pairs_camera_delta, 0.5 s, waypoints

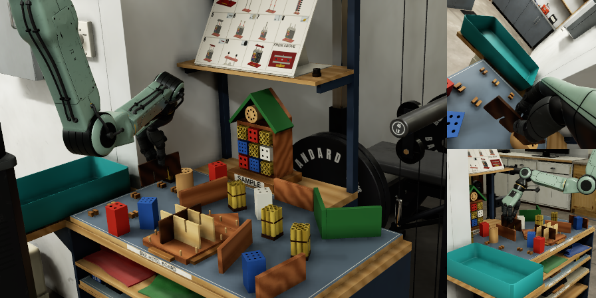R -194 33 1813, 24 89 38, -70 -11 70, 0, tips 20 45 148, 31 64 149, 7 63 150, -14 52 67. Base. Camera 1473, -6 -95 -32

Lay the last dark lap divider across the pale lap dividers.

position x=+52 y=+34 z=-118 rotation rx=-3.9 ry=+1.3 rz=-2.9 grip=+1 thumb thumb_x=+2 thumb_y=+26 thumb_z=-11 index index_x=-3 index_y=-12 index_z=-5 middle middle_x=+0 middle_y=-14 middle_z=-7 ring ring_x=+0 ring_y=+0 ring_z=+0 | base forward=+0 left=+0 turn_left=+0.0
